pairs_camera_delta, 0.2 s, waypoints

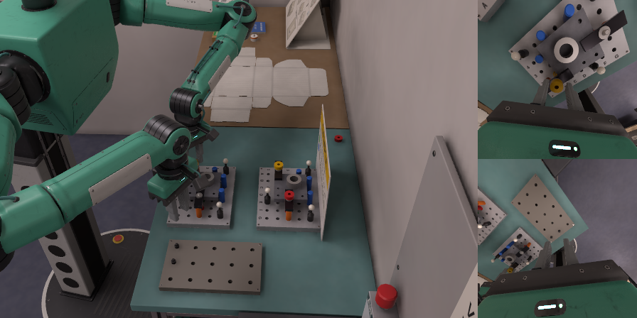R -132 113 1060, 3 75 66, -56 56 -61, 26. L -134 7 1413, 3 75 66, -77 44 -47, 34. Camera 1886, -3 -75 -66

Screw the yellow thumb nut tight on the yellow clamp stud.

R: position x=+0 y=+0 z=+0 rotation rx=-0.1 ry=+0.0 rz=+0.0 | L: position x=+0 y=+0 z=+0 rotation rx=-0.8 ry=-21.1 rz=-18.5 grip=+1
